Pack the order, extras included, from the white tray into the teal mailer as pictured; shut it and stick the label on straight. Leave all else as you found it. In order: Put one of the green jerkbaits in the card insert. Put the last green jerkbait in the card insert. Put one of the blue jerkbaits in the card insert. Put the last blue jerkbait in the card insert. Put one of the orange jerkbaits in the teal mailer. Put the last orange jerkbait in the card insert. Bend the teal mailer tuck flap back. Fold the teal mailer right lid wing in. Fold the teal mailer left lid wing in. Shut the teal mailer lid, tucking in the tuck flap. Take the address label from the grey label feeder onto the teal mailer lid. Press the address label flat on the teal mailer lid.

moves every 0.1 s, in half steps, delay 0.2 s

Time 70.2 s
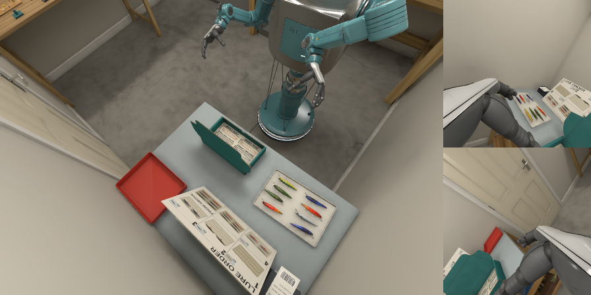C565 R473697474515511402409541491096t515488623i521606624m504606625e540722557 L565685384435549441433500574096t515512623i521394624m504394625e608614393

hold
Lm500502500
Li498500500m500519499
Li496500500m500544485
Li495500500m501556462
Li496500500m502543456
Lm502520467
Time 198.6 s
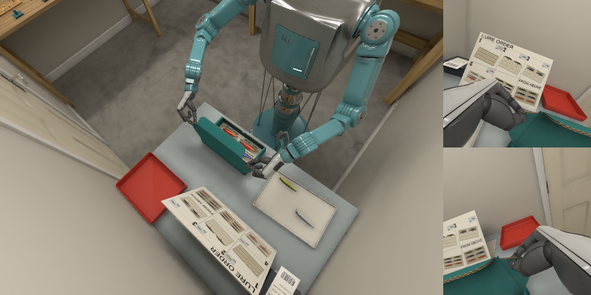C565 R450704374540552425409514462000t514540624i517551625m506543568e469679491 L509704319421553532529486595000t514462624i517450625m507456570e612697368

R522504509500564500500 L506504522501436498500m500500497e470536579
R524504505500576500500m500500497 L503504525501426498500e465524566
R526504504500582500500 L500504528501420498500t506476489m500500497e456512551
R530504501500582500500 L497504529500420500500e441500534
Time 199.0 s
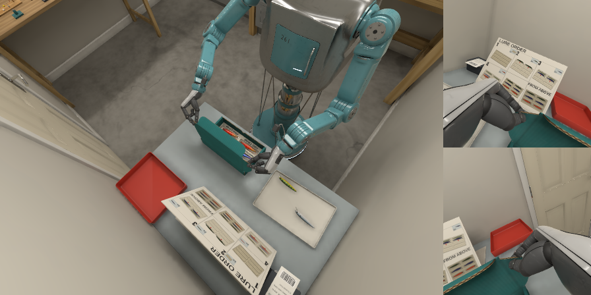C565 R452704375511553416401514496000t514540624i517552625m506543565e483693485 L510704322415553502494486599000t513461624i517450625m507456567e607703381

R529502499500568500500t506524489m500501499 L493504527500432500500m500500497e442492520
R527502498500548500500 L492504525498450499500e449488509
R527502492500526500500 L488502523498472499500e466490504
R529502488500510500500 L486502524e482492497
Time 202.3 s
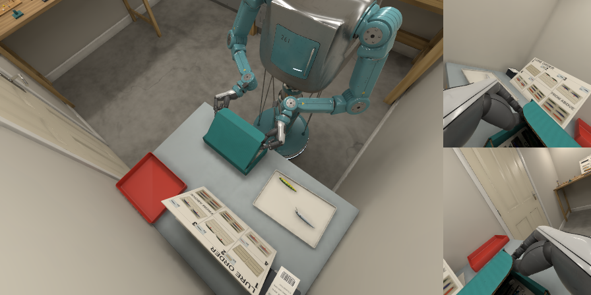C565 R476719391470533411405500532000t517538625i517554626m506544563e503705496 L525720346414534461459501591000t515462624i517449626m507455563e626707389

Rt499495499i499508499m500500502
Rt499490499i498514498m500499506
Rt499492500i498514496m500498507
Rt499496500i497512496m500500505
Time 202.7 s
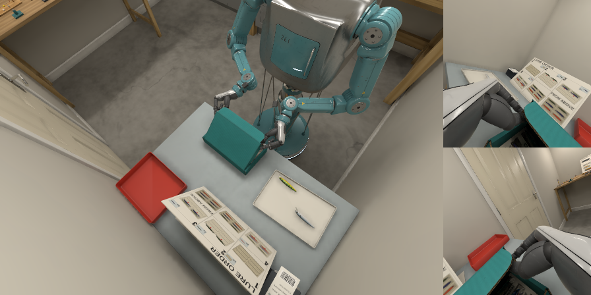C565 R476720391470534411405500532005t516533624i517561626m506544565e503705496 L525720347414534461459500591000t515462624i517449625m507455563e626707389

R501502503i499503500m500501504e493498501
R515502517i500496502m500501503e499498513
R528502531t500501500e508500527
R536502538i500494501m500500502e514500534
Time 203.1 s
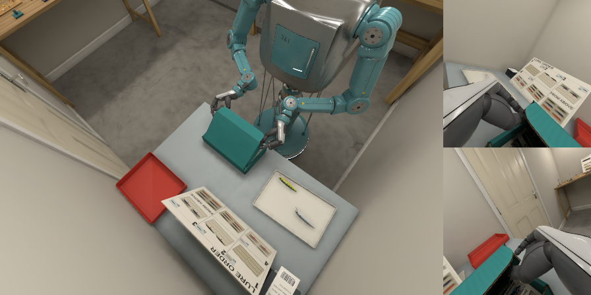C565 R477720392471534411405501531013t515529624i515570624m506544571e503705497 L524720347414533461459500591000t515462624i517449625m507455563e626707389

R527500539503496499500t500494500i500503500m500500502e504496538
R491478539513480494500t500488500i500510500e453468557
R455454538526460489500t500487500i500513500e396430570
R443440529536448486500i500509500e368396565
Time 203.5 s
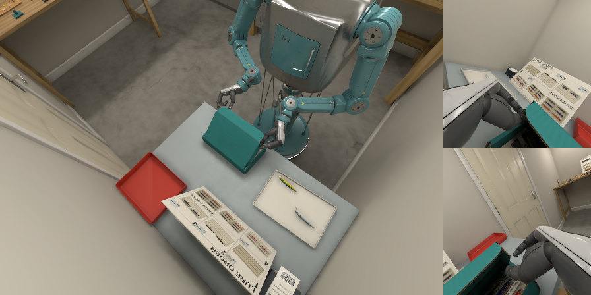C565 R482719401477538411403501526017t515524624i515569625m506544574e501702507 L524720347414533462459500591000t515462624i517450625m507455563e626707389

R449438520539444488500e371376547
R454440512541442490500e387366530
R473446491543442489500e408386493
R491448468545444490500
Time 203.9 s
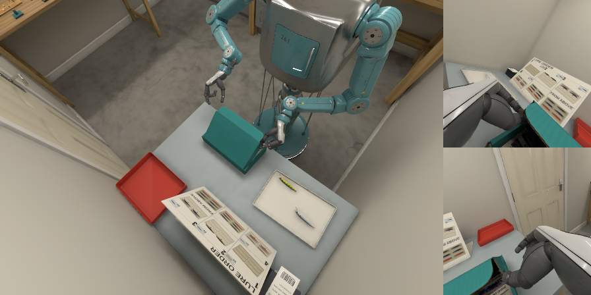C565 R472708406515562423401508487030t515516624i515578625m506544574e474678517 L524720347414533462459500591000t515462624i517450625m507455563e626707389

R512452442549440492500
R530454420553434491500
R546460408552436493500
R553470407546444499500
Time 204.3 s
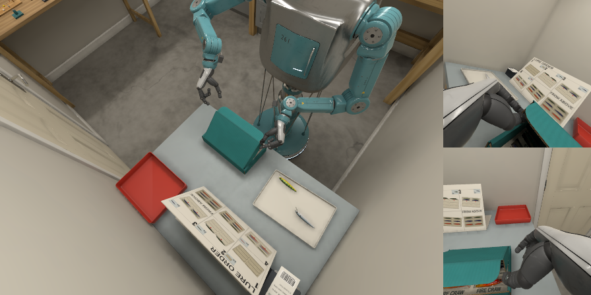C565 R475698396545581463416525452031t515515624i515578625m506544574e462665498 L524720347414534461459500591000t515462624i517450625m507455563e626707389

R558490405538454502500
R559510401528462505500
R561528397522468505500
R563540398519474506500 Li505525488
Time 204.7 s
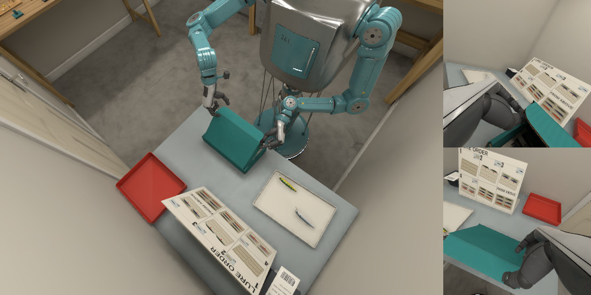C565 R487696378551586506437541435031t515515624i515578625m506544574e465660462 L524720347414534461459500591000t515462624i517450625m507455563e626707389

R554544414515480506500
R541542437509488506500
R522536466503494503500
R510530491
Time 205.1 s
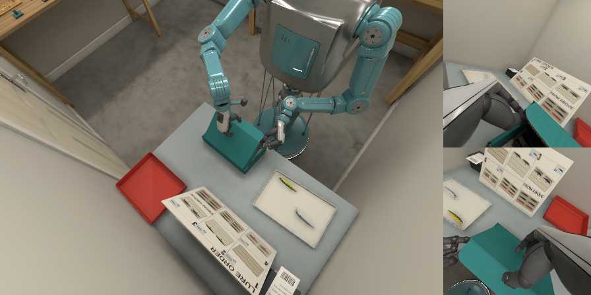C565 R499704360546586524446548431031t515515624i515578625m506544574e481657439 L524720347414534462459500591000t515463624i517450625m507455563e626707389

R510524508
R513518516e487512516
R512510513
hold
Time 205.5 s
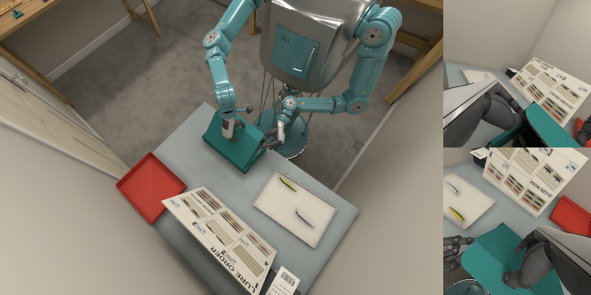C565 R502709361545586525447548430031t515515624i515578625m506544574e482660439 L524720347414534462459500591000t515463624i517450625m507455563e626707389

hold
hold
hold
L495504507
L494504510501504498500t503479492i503518492
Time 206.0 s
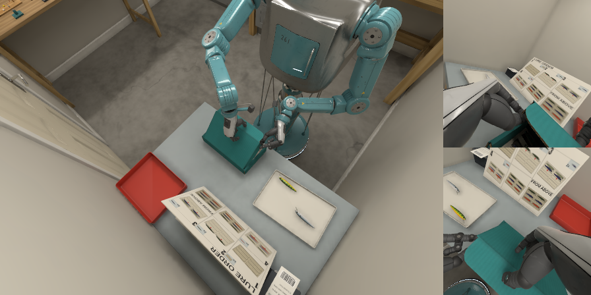C565 R502710361545586524446548430031t515515624i515578625m506544574e481660439 L524720347414534462459500591000t515463624i517450625m507455563e626707389

L494504509t501493498i501506498
L498504506t500501500i500499500
Li499499500
Lt500502499i500499500
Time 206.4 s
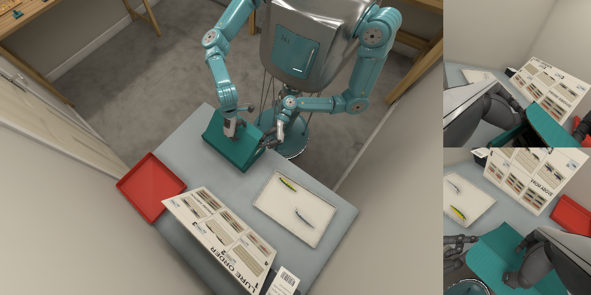C565 R502710361545586524446548430031t515515624i515578625m506544574e481660439 L524720348414534463460500592000t515464624i517449625m507455563e626707390

Li499497501
Lt500504500i499492501m500501502
Lt500510500i497480500m500501505
Lt500509500i497478499m500502507
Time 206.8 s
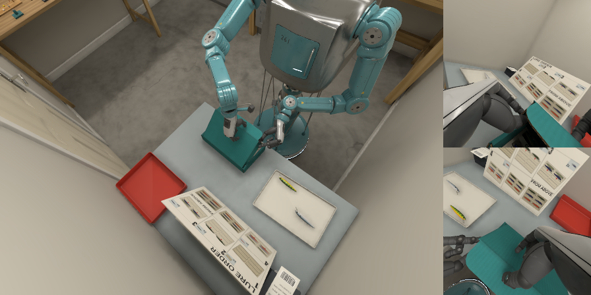C565 R502710361545586524446548430031t515515624i515578625m506544574e481660439 L523720348414534463461500592001t515467624i517447626m507455563e626707390

Lt500504500i498486499m500501507
Rt500500501 Lt500498500i500499499m500499504
Lt500496500i501506500m499499503
hold
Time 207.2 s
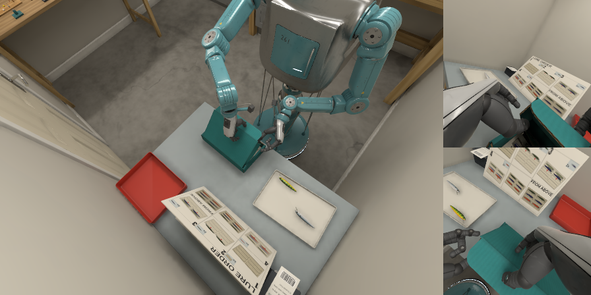C565 R502709361545586524446548430031t515515624i515578625m506544574e481660439 L523720348414534463461500592016t515474624i514429626m507457571e626707390

Lm500500502
L502500501m500500502
L510500508i500501500
L520502521e520498504
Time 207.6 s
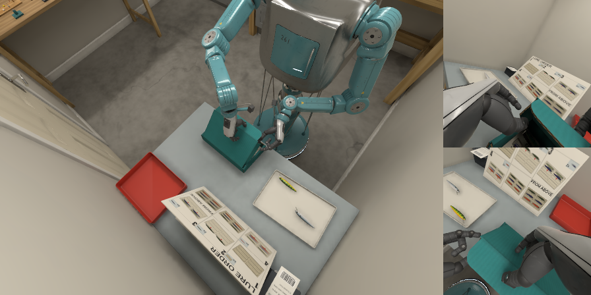C565 R502709361545586524446548430031t515515625i515578625m506544574e481660439 L523720348414534463461500592010t515471624i515435626m506456573e626707390

L533502537m500500501e532496511
Rt500500499 L543502543t500503500i500497500
L544500520501504498500t500509500i500491500
L536498486502508494500t500514500i500486500
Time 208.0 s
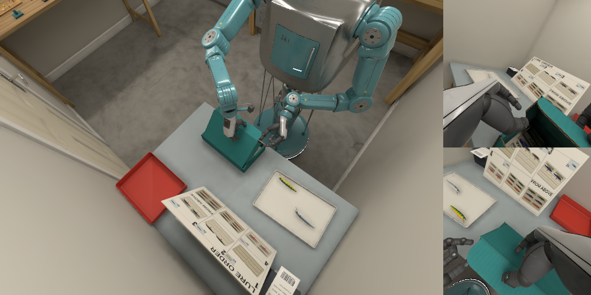C565 R502709361545586524447548430031t515515625i515578625m506544574e481660439 L530720355414534463461500592011t515471624i515435626m506456574e633707392

R500502500 L522498457505522483500t500517500i500483500
L505498439508538469500t500518500i500483500e537452398
L484498433508550458500e517436373
L465502436504556452500e490424369
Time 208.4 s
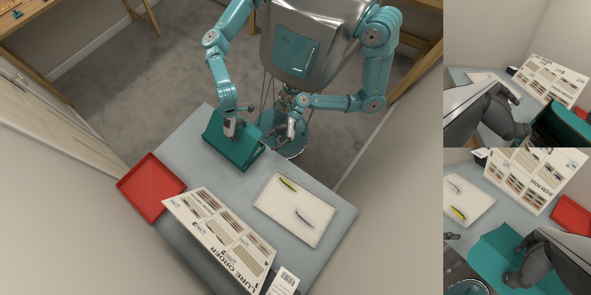C565 R502709361545586524446547430031t515515624i515578625m506544574e481660439 L535721349414547479476501597037t515489624i515417626m506456574e642701381

L453504440499560450500
R501504503 L449504440493562452500
R501506503497500501500 L445506443488564456500
R502506505t499501501 L444508447482566458500
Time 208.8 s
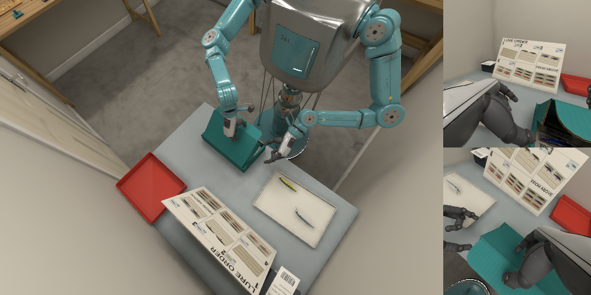C565 R502709361545586524446547430031t515515624i515578625m506544574e481660440 L526723337434574511520502598047t515496624i515411626m506456574e636685356

R502508505499500502500 L442510451476568464500
R502510505499500504500 L441510453473568472500
R503510508497500503500 L444510456470564477500
R503508508495500502500 L447510461470562484500e413444480
